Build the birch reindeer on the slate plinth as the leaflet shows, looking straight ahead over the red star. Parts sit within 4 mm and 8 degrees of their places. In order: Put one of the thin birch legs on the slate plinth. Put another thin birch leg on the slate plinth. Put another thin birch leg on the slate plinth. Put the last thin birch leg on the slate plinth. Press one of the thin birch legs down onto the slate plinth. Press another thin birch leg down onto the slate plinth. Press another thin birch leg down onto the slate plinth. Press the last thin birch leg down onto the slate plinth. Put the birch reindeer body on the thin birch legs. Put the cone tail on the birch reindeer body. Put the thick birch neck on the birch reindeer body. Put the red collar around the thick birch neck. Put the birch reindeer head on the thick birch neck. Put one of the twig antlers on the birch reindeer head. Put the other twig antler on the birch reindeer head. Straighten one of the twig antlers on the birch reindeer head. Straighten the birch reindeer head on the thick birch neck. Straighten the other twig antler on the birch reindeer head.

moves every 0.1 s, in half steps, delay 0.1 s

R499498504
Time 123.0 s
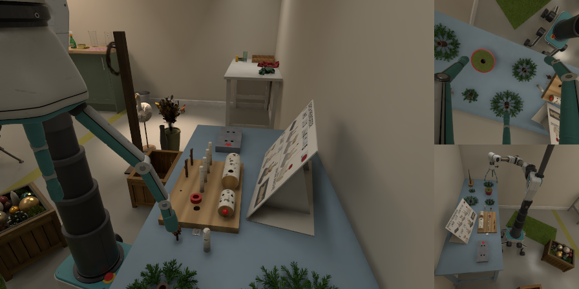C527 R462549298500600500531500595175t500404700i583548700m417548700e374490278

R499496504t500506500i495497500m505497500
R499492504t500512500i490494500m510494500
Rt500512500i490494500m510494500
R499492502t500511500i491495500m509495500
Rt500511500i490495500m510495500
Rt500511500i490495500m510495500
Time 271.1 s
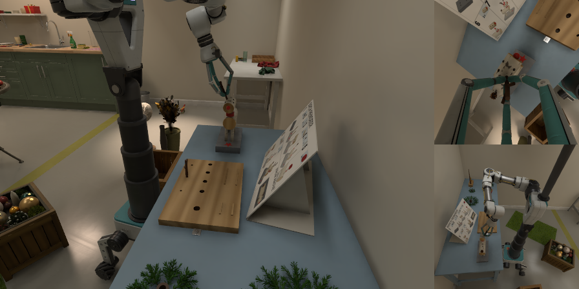C527 R510566501536593504408535516005t500492699i508505699m491505699e487475414

R505512504m507498498
hold
hold
R499500502
hold
hold
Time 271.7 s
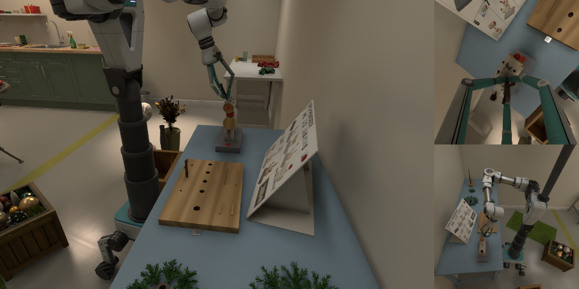C527 R511569501536593504408535516005t500492699i508505699m492506699e487475414

R499498502503506499500
R499498502506510500500
R497498501506514500500
R497498503506514500500i493497497m506496498
R497500503504510499500
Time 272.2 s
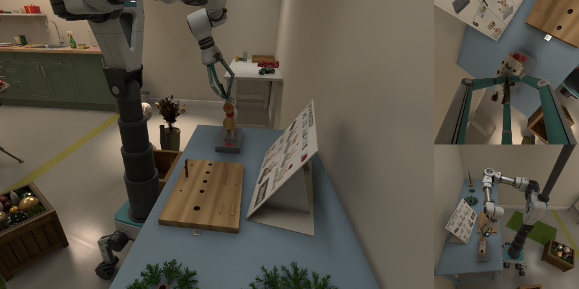C527 R511568501536593504408535521005t500492699i508505699m492506699e487476413

hold
hold
hold
Rt500503499i495497499m505498499
Rt500501500i498499500m502499500
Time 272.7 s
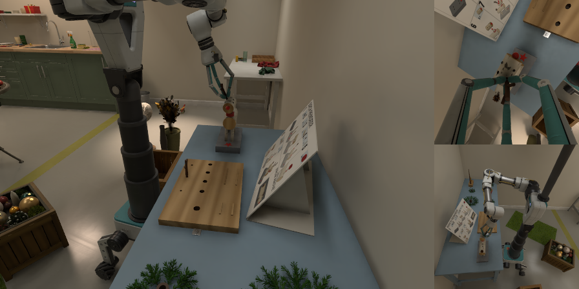C527 R511569501537593505410534525005t500492699i507505699m491505699e487477413

Rt500499500i501500500m499500500
Ri501501500m499500500
Rt500498499i501501499m498501499
Rt500497500i502501500m498501500
Rt500493500i505503500m495503500
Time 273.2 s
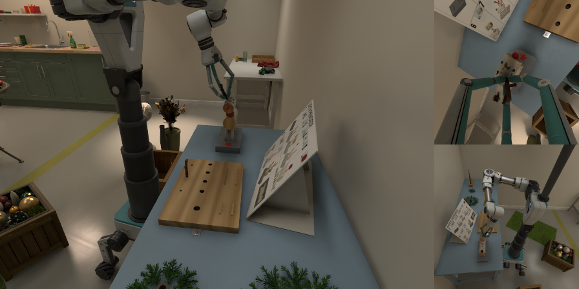C527 R511569501537593505410534525009t500490699i509506700m490506699e487477413

Rt500488500i510505500m490506500
Rt500487500i512506500m489507500
Rm493504500
Rm497502500
hold
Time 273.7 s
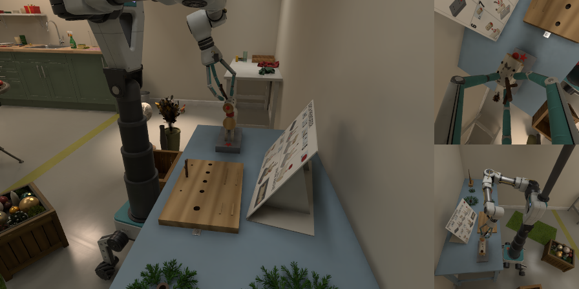C527 R511569501537593505410534525037t500475699i521513699m478513699e487477413

Rt500499500
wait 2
R488484505
R475468507
R463452509
R457448509
R457446509
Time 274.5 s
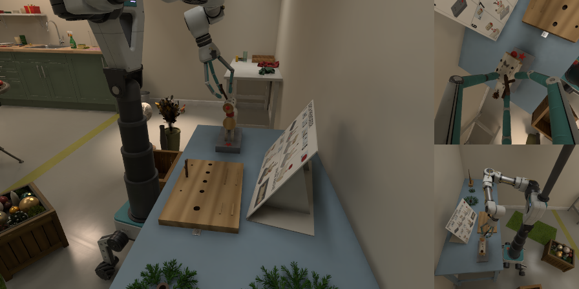C527 R508565502537593505410534525040t500474699i523513699m478513699e487475413

R458450506
R464464495499500502500
R467484479498500506500
R465512451497498510500e477504447
R463534425498498512500e462512421
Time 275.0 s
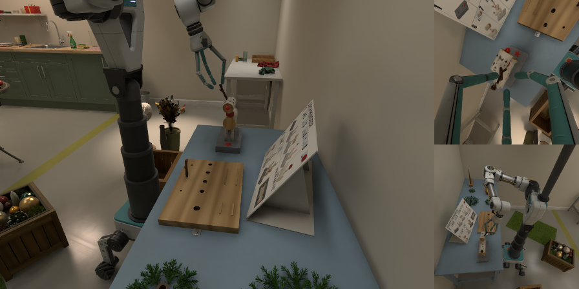C527 R500556501536593505409534525040t500474699i523513699m478513699e486470412

R458552403497496516500
R457560392497496516500
R458566388496496518500
R460568389496496518500
R460570389496496518500e415536399
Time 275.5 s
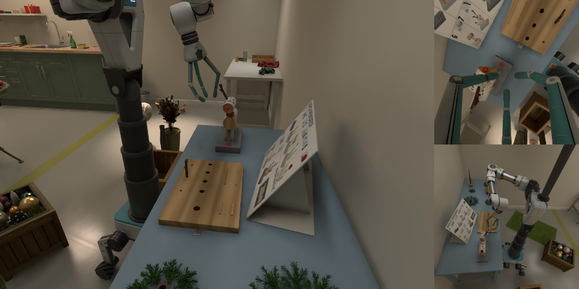C527 R492566482526596504406525522040t500474699i523513699m478513699e476475394

R462570389496494518500e410532406
R459570390496494518500e405526411
R459572390496496518500e400528418
R461572391496496518500e400528426
R463572392496496518500e403522435
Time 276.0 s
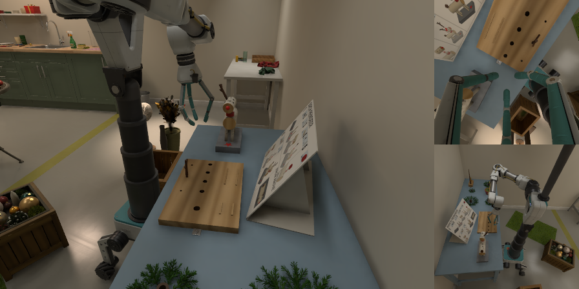C527 R483582458514599503403513518040t500474699i523513699m478513699e457482374

R465574394495496517500
R466574401495496515500
R472566422496496511500
R480554445498498508500
R488532471
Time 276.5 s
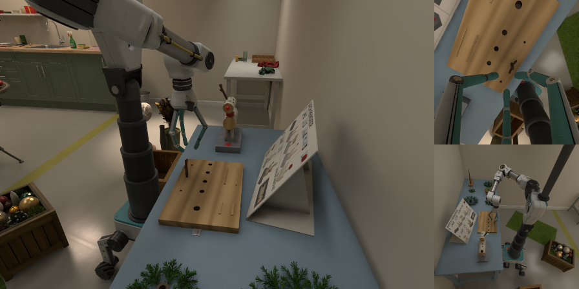C527 R475597437502600501401502516040t500474699i523513699m478513699e440487364

R495516490
R498502499499500502500
hold
hold
hold
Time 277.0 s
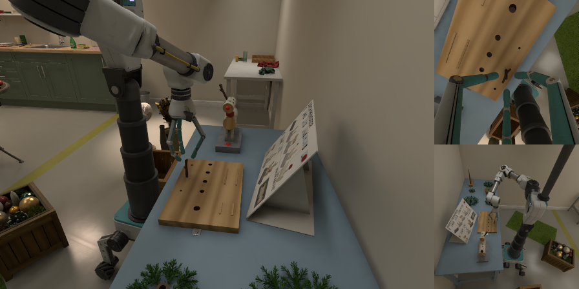C527 R474602433500600500401500515040t500474699i523513699m478513699e438489363

R501520504
R501542504
R499566504e511530506
R499576502e512536508
R499574504501500498500e512536510
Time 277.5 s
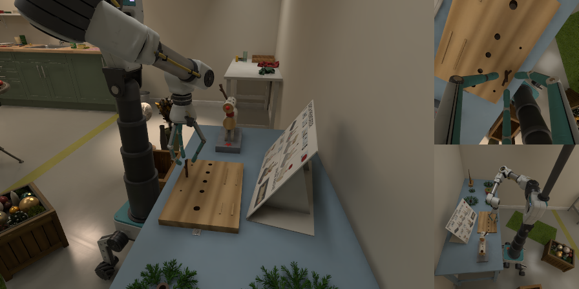C527 R474607433499600500401499515040t500474699i523513699m478513699e439492364

R499566504
R499544502
hold
hold
hold
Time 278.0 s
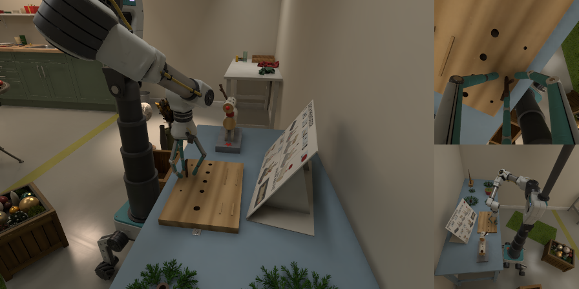C527 R474619433500600501401500515040t500474699i523513699m478513699e442498366

hold
Rt500505500i495497500m504497500
Rt500510500i491494500m509495500
Rt500511500i490494500m510494500
Rt500511500i490494500m510494500
Rt500501499i497499499m502499499
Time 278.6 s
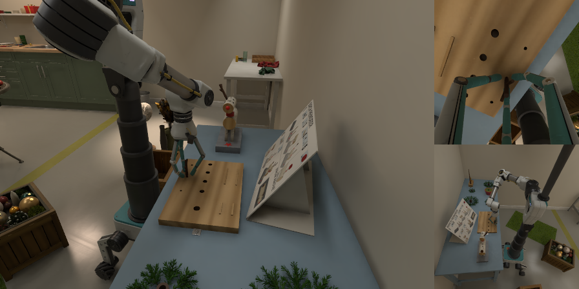C527 R474620433500600501401500515022t500483699i515508699m485509699e442498366

Rt500505499i493496498m506496498
Rt500503500i497499500m503498500
Rt500502501m502499501
Rt500498501i501500501m499501501
Rt500502499i495496498m504498498
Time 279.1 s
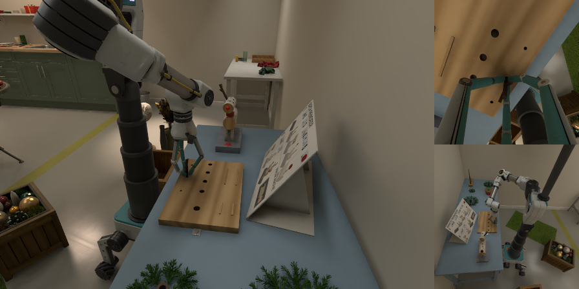C527 R474619433500600501401500515008t500489699i508505699m491505699e442498366

Rt500504498i495497497
Rt500506498i493496497m506496498
R499488504t500504499i496498499m504497499
R499472504i497498499m504498499
R502456507
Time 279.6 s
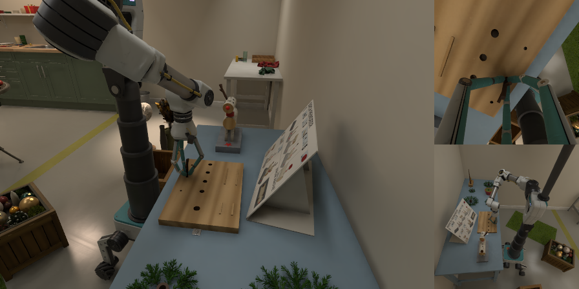C527 R474619433500600501401500515006t500489699i507504698m492505699e442498366

R507446511501502503500
R521438526503502505500
R538428546503502509500e536468513
R557416564505502510500e559468532
R570410577505502512500e571466540
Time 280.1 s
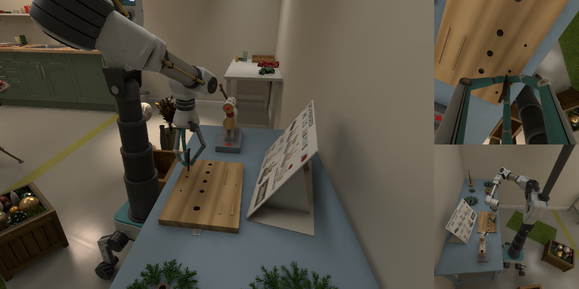C527 R477609436498600502401498516006t500489699i507504699m492505699e443493366

R576408583506502514500i496497498m504497498e575470547
R578410586506502514500e573472548
R578410586508502515500i495497498e571476554
R577410588506502513500e571476560
R577410588506502513500e567480561
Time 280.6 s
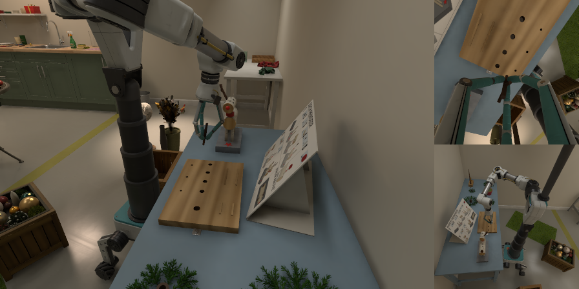C527 R491591452488599506402488517006t500489699i507504698m492505698e460487376

R577412588506502513500e567482567
R577412588508504515500t500504499m505497498
R577412588508504515500
R577414588508504515500m505496498
R576416589506502513500
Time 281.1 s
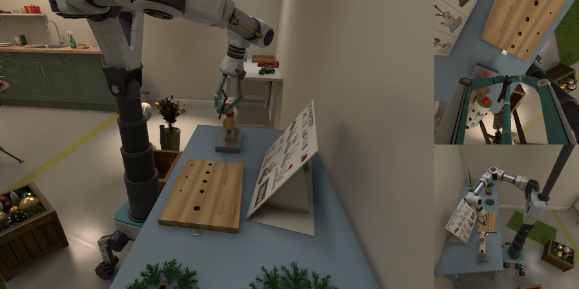C527 R507572470478597511405476518006t500489699i507504698m492505698e474482391

R576422591506502513500
R573428595506502513500
R562448589506502513500
R544472579505502510500
R523502560504502508500
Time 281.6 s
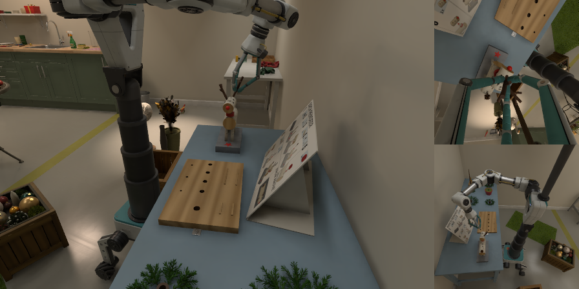C527 R522557489469594516408466518005t500489699i507504698m492505698e486480411

R504524541
R495530523
R492522512
hold
hold
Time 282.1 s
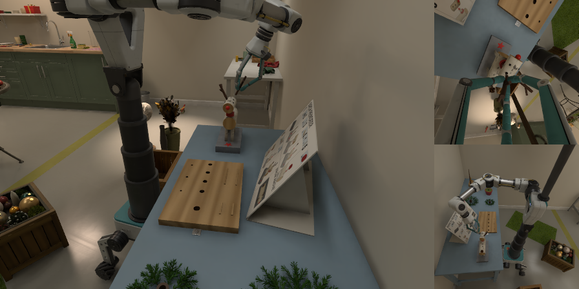C527 R524560497465592518409462518005t500489699i507504698m492505698e489484419

hold
hold
R497502501501502496500
R493504502504502495500
R491508501504502493500
R489508501505502491500
